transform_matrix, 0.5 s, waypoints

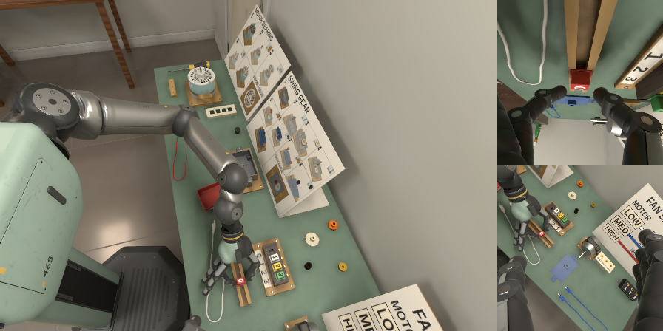R 466 -188 1187, 54 42 -73, 83 -44 36, 126, tips 0 -75 145, 23 74 147, 0 74 147, -23 74 147. L 494 -30 851, 15 -57 -81, 97 24 0, 31, tips 0 25 145, 23 -101 131, 0 -24 146, -23 -102 129. Base. Camera 466 -182 1689, 6 54 -84, 100 -3 5
right matrix: 0.171 0.826 0.537 0.466 0.795 -0.437 0.420 -0.188 0.582 0.355 -0.732 1.187; gripper: 0.126; thumb: 0.000 -0.075 0.145; index: 0.023 0.074 0.147; middle: 0.000 0.074 0.147; ring: -0.023 0.074 0.147
left matrix: -0.194 0.970 0.146 0.494 0.783 0.243 -0.572 -0.030 -0.591 0.003 -0.807 0.851; gripper: 0.031; thumb: 0.000 0.025 0.145; index: 0.023 -0.101 0.131; middle: 0.000 -0.024 0.146; ring: -0.023 -0.102 0.129
base: 0.000 0.000 0.000

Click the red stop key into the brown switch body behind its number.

right matrix: 0.170 0.826 0.537 0.466 0.796 -0.437 0.420 -0.188 0.581 0.356 -0.732 1.187
left matrix: -0.194 0.970 0.147 0.494 0.783 0.244 -0.572 -0.030 -0.590 0.005 -0.807 0.839; gripper: 0.021; thumb: 0.000 0.018 0.145; index: 0.023 -0.103 0.128; middle: 0.000 -0.018 0.146
